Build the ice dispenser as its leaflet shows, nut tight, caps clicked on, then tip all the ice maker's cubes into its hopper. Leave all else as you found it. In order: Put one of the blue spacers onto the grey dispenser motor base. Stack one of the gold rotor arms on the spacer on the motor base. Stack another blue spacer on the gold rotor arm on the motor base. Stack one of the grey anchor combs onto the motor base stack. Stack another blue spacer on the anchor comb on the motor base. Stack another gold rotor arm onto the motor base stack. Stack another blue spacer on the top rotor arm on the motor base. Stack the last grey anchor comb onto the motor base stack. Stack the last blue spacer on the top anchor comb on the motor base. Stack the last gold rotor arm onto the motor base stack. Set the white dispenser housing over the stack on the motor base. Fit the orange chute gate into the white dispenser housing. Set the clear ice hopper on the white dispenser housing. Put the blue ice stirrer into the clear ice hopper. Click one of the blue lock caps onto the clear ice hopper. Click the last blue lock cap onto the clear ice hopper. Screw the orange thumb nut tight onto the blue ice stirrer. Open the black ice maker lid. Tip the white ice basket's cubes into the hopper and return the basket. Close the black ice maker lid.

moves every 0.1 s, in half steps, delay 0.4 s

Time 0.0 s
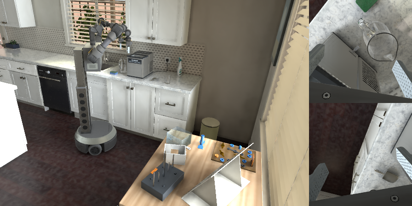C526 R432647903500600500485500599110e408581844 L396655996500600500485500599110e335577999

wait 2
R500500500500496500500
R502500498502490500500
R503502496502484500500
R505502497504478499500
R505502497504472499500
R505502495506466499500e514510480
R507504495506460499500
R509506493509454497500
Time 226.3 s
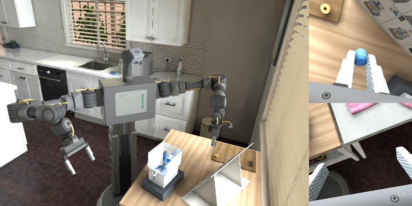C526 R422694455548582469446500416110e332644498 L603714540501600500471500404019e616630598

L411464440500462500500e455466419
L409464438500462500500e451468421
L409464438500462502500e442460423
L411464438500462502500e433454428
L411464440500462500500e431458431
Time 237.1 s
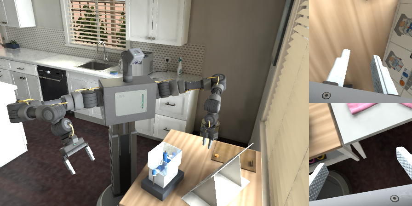C526 R422694455549582469446500416110e332644498 L598725545500600500558500418035e617631598

L572562551500514500500e502542547
L556546540500510500500e501528531
L527524521
L506504503498502498500
hold
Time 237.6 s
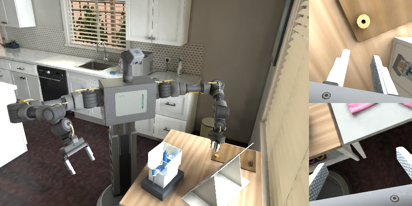C526 R422694455548582469446500416110e332644498 L617741559500600500548500412035e619646614

hold
hold
hold
hold
L498500498
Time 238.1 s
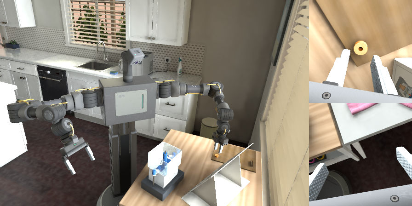C526 R422694455548582469446500416110e332644498 L625747564500600500544500410035e619650618

hold
hold
hold
L500504502
L500524502
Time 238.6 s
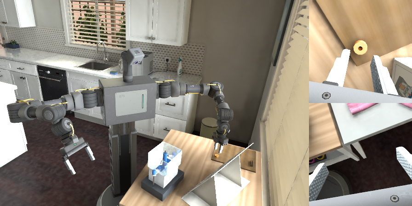C526 R422694455548582469446500416110e332644498 L625747564500600500544500410035e619649618

L500548500
L500556500e501526480
L502552500
L502534502500500500500
L500518502
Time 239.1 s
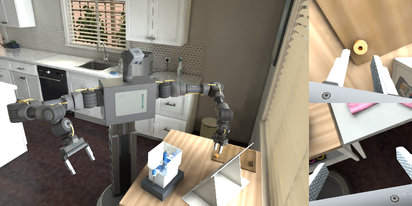C526 R422694455548582469446500416110e332644498 L625749564500600500544499410035e619650617

hold
hold
L500500500
L500500500500500500485
hold
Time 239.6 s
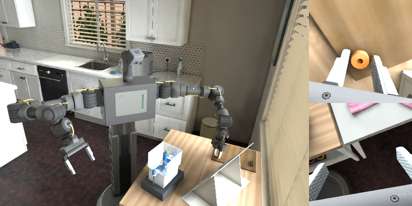C526 R422694455548582469446500416110e332644498 L625760564500600500544500410035e619654613

hold
hold
L489480494
L469448480500500500494
L445424466
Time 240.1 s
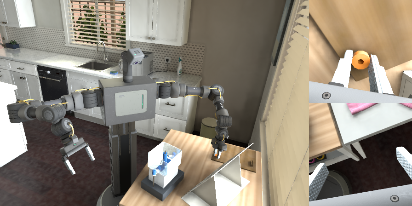C526 R422694455548582469446500416110e332644498 L625760564500600500544500410025e619654614

L428422457500502500500
L419430452
L417434449502502502500
L418434447502502502500
L417434449e494454430
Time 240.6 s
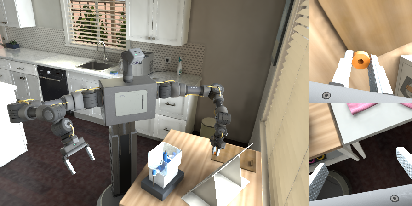C526 R422694455548582469446500416110e332644498 L619751561500600500544499410025e619652614

L415434449500502500500e490440425
L417434451500502500500e481428420
L417434451e475432419
L417436449e469430420
L417436449500502502500e459426420
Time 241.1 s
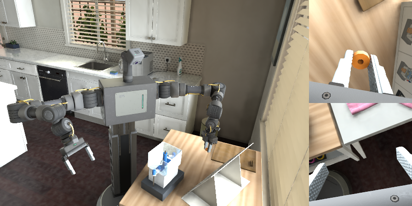C526 R422694455548582469446500416110e332644498 L598734548500600500543500410025e619645601

L417434449
L417434451500504500500
L417436451
L413440449
L412446446
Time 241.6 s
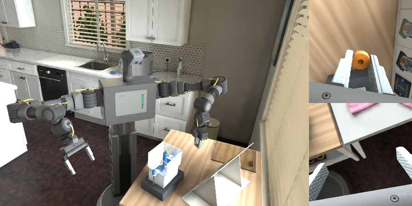C526 R422694455548582469446500416110e332644498 L575715534500600500541500409025e609623577

L408458444502502502500e431458427
L404468443
L403480441500502500500
L401490440498502500500
L401498440
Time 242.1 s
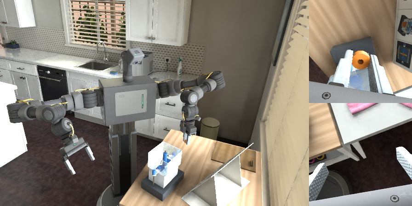C526 R422694455548582469446500416110e332644498 L556701523501600500540500408025e598613562

L401500440500502502500e410498432
L421500454
L459498477
L491500494
hold
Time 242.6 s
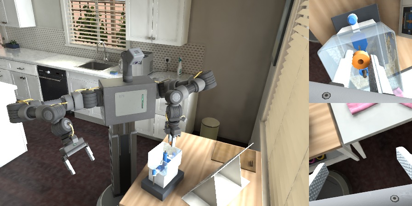C526 R422694455548582469446500416110e332644498 L531697508501600500539500408025e578608543

hold
hold
hold
L498498500
hold
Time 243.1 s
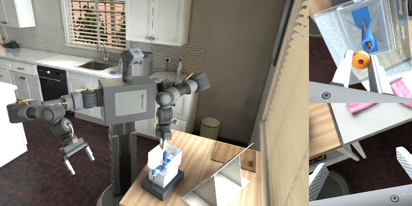C526 R422694455548582469446500416110e332644498 L520697502500600500538500408025e568608536

L500498502
hold
L500500500
hold
L502502498
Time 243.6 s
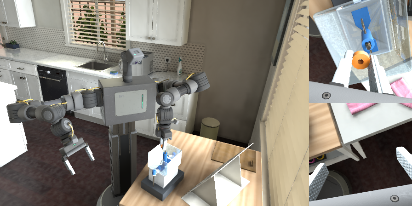C526 R422694455549582469446500416110e332644498 L520697501500600500538500407025e568608536

L513508494
L524514490
L522518492
L511516496
L502510498
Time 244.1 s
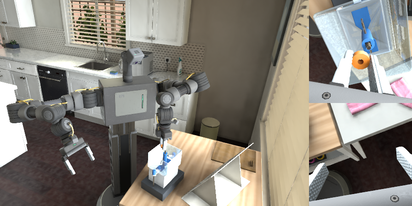C526 R422694455548582469446500416110e332644498 L520697501500600500538500407025e568608536

hold
hold
hold
hold
hold
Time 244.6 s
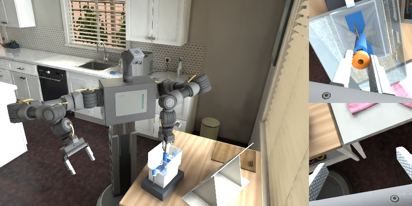C526 R422694455548582469446500416110e332644498 L524700500500600500538501407025e570611536

hold
L502498500
hold
hold
hold
L500504502
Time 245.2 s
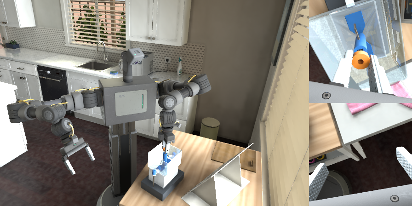C526 R422694455548582469446500416110e332644498 L524700500500600500538500407025e570611536

L500508502
L500510500
L500510500
L502512500
L502512502
L502512502
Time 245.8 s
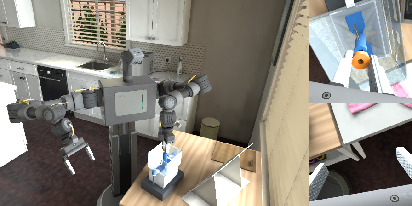C526 R422694455548582469446500416110e332644498 L524701500500600500538500407025e570611536

L502512500
L502510500
hold
L502500498
L502500500
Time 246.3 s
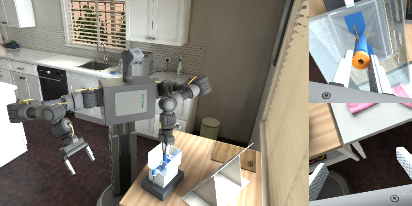C526 R422694455548582469446500416110e332644498 L524704500500600500538500407025e571613535

hold
hold
hold
hold
L502500500500508500490
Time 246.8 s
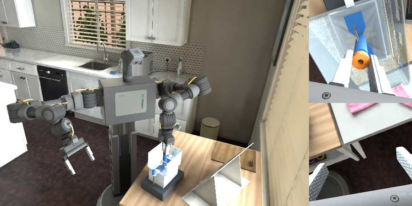C526 R422694455548582469446500416110e332644498 L524704500500600500538500407025e571613535

L502500500500546500500
L502502500500588500500
L502502500500612500500e491484503
L502502500500618500500
L502502500500620500500
L502502500500620500500
L502502498500620500500e485480504
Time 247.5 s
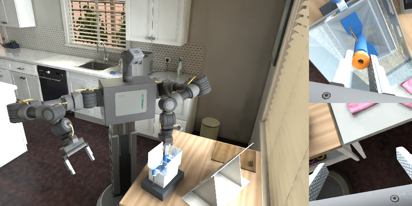C526 R422694455549582469446500416110e332644498 L524704500500600500509500400025e570613535

L502502498500618500500
L502502498500618500500
L500502498500618498500
L500502498500618500500e485480504
L500502498500618500500
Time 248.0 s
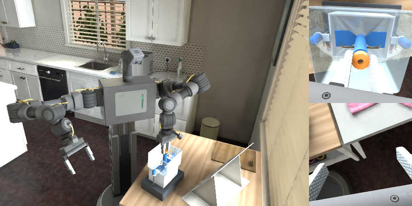C526 R422694456548582469446500416110e332644498 L524704500500600500413500451025e567607536

L500502498500620498500
L500502498500620500500
L500502498500620500500
L500502500500620500500e481480503
L498502500500618500500
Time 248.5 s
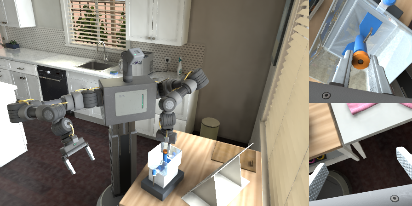C526 R422694456548582469446500416110e332644498 L524704500500600500409500540025e565604537

L498502500500618500500
L498502500500620500500
L498502500500620500500e500500500
L498502500500618500500
L500502500500610500500
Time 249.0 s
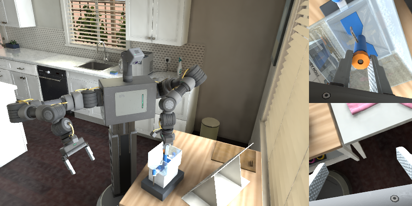C526 R422694455548582469446500416110e332644498 L524704500500600500499500600025e561599538

L500502502500574500500
hold
hold
hold
L500502502500500500511
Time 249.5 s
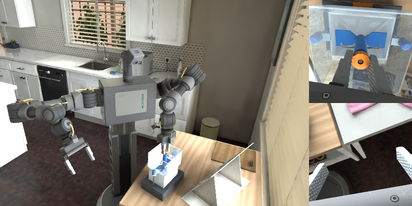C526 R422694455548582469446500416110e332644498 L524704500500600499579501561025e560598538

hold
hold
hold
L500500500500492500500
L500498500500454500500
L500498500500412500500
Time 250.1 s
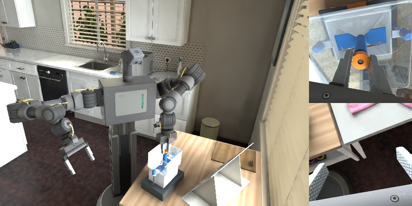C526 R422694455548582469446500416110e332644498 L524704500500600499587500549025e560597538

L500500500500388500500
L500500500500384500500
L500500500500382500500e509514495
L500500500500382500500
L500500500498384500500
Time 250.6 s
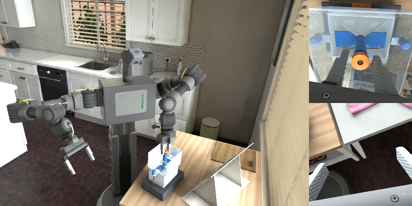C526 R422694455548582469446500416110e332644498 L524704500500600500568500573036e561599538

L500500500500384500500
L500500500500382500500e511512498
L502500500500384500500
L502500502500384500500
L500500502500382500500
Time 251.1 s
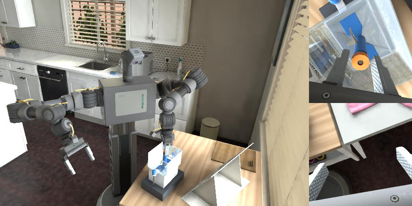C526 R422694455548582469446500416110e332644498 L524704500500600500473500596036e564603537

L500500500500384500500e507514495
L500500500500384500500
L500500500500384500500
L500500502500384498500
L500500500500384498500e505512497
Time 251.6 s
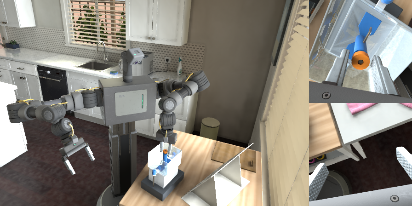C526 R422694455548582469446500416110e332644498 L524704500500600500401500516036e568608536

L500500500498384500500
L500500500500382500500
L500500500500384500500
L500500500500382500500e500498500
L500500500500384500500e495488503
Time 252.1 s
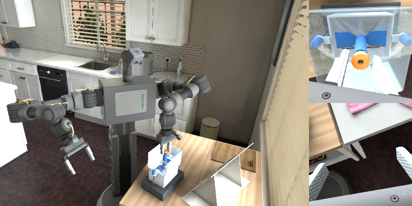C526 R422694455548582469446500416110e332644498 L524704500500600500434501424036e570612535

L500500502500382500500
L500500502500382500500
L502500500500382500500e502500500
L502500498500384500500e495488503
L500500500500384500500
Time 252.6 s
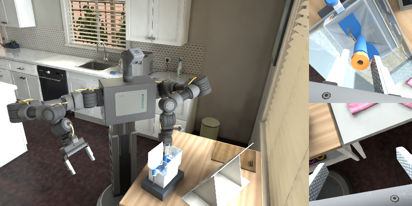C526 R422694455548582469446500416110e332644498 L524704500500600500530500405036e570613534

L498500502500390500500e504508499
L500498500500428500500
hold
hold
L500500502500500500476
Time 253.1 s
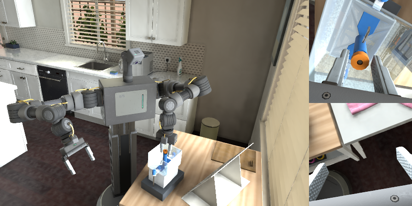C526 R422694455548582469446500416110e332644498 L524704500500600500597500476036e571614534

L500500502
hold
hold
hold
hold
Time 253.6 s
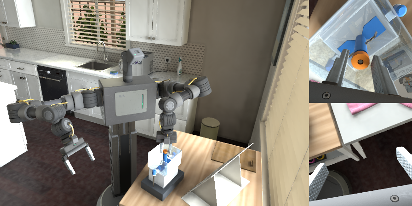C526 R422694455548582469446500416110e332644498 L524704500500600500600500498036e571614534

L500500500500508500500
L500500500500546500500
L500500500500588500500
L500502500500614500500e493484503
L500502500500620500500
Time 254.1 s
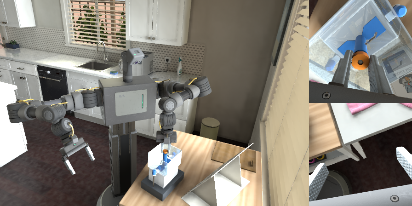C526 R422694455548582469446500416110e332644498 L524704500500600500600500497026e571614534

L500502500500618500500
L500502500500618500500e489484504
L500502500500618500500
L500502500500620500500
L500502500500618500500e487482502
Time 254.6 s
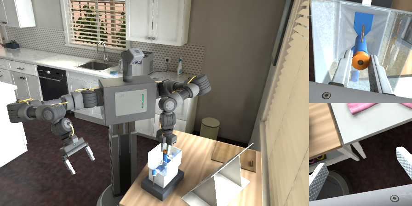C526 R422694455548582469446500416110e332644498 L524704500500600500566500425026e570612535

L500502500500618500500
L500502500500618500500
L500502500500620498500
L500502500500620498500e483480503
L500502500500618500500
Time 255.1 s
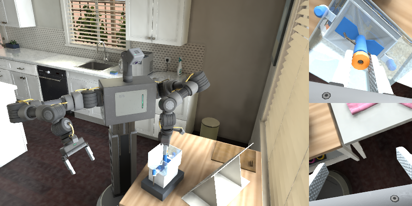C526 R422694455548582469446500416110e332644498 L524704500500600500469500405026e567608536

L500502500500618498500
L500502500500618498500
L500502500500620498500e481480503
L500502500500618498500
L500502500500618498500
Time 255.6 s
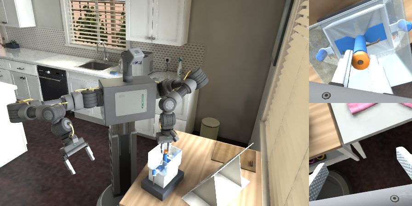C526 R422694455548582469446500416110e332644498 L524704500500600500401500488026e564603537

L500502500500620498500
L500502500500618498500e496498499
L500502500500620498500
L500502500500618500500
L500502500500620500500e502504498
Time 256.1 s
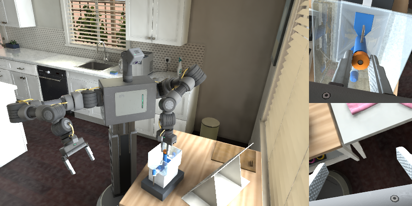C526 R422694455548582469446500416110e332644498 L524704500500600500432500573026e561599538

L500502500500618500500
L500502500500618500500
L500502500500620500500
L500502500500610500500
L500502500500572500500
